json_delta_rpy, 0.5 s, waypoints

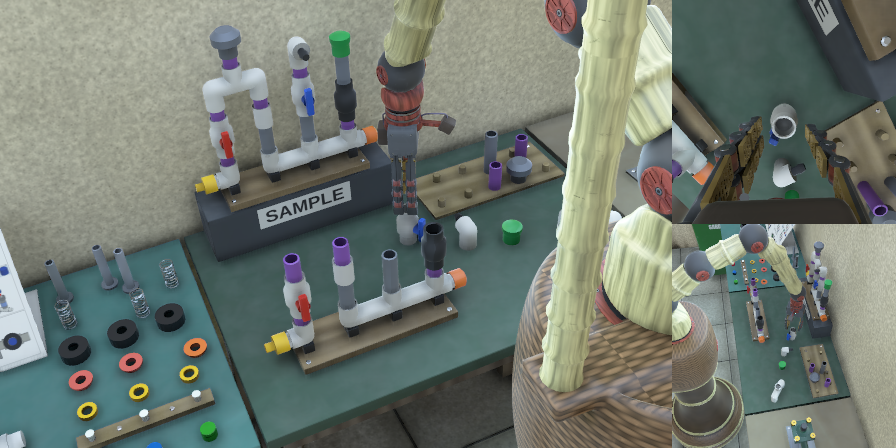R 621 102 117, -1 0 -100, 88 -47 -1, 55. Base. Camera -493 565 1087, 73 -21 -65, -34 -94 -9

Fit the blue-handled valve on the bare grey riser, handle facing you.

{"arm": {"position": {"x": -0.9, "y": 1.3, "z": -31.6}, "rotation": {"roll": -0.1, "pitch": -0.4, "yaw": -0.5}, "grip": 0.31}, "base": {"forward": 0.1, "left": 0.1, "turn_left": 0.0}}
